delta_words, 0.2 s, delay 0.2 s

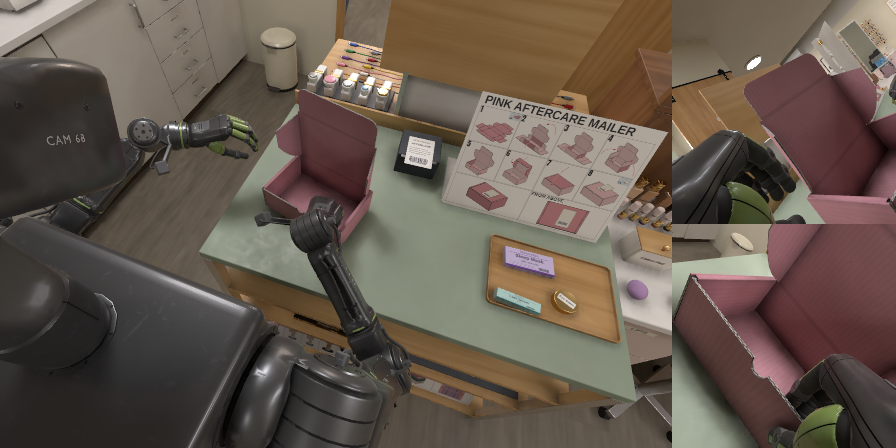R -7 681 440, 3 99 12, 17 -12 98, 0, tips 15 40 123, 19 55 125, 4 49 125, -11 44 120, -28 49 109. L -188 592 603, 66 73 17, -71 68 -18, 21, tips 15 -29 125, 21 -65 126, 4 -65 126, -13 -65 122, -28 -67 109. Base. Camera 1580, 5 83 55, 100 -5 0

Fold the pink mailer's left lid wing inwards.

R right 2 up 1 away 3 ccw 3t495526488i500478489m501492496r500498499l500501500 L left 18 up 6 away 6 tipaway 0t500500500i500500500m500500500l500500500 B500500500
